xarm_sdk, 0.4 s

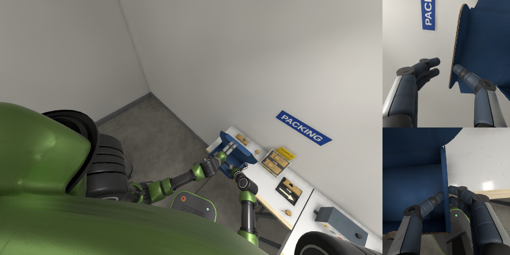R 414 -195 60, 43 -21 -88, -45 -89 0, 4, tips 0 -11 145, 12 11 146, -12 10 146. L 486 -99 254, 88 -47 2, 2 -1 -100, 25, tips 0 22 146, 12 -20 146, -12 -20 146. Base. Camera 96 24 964, 50 19 -84, 35 -94 0
right.set_servo_cartesian([413.7, -194.8, 59.6, -179.7, -28.4, -27.2])
right.set_gripper_position(28)
right.move_thumb(0.0, -10.7, 145.0)
right.move_index(11.5, 10.6, 145.9)
right.move_middle(-11.5, 10.5, 146.1)
left.set_servo_cartesian([485.9, -99.3, 253.5, -88.7, 0.3, -117.8])
left.set_gripper_position(170)
left.move_thumb(0.0, 22.2, 145.6)
left.move_index(11.5, -19.9, 146.2)
left.move_middle(-11.5, -20.2, 146.2)
base.move(0.0, 0.0, 0.0)

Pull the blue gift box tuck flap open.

right.set_servo_cartesian([414.1, -195.0, 57.9, -179.8, -28.3, -27.1])
right.set_gripper_position(0)
right.move_thumb(0.0, 3.8, 138.2)
right.move_index(11.5, -2.2, 140.3)
right.move_middle(-11.5, -0.3, 141.8)
left.set_servo_cartesian([482.2, -96.7, 258.5, -89.1, 0.2, -117.8])
left.set_gripper_position(174)
left.move_index(11.5, -20.3, 146.4)
left.move_middle(-11.5, -20.4, 146.3)
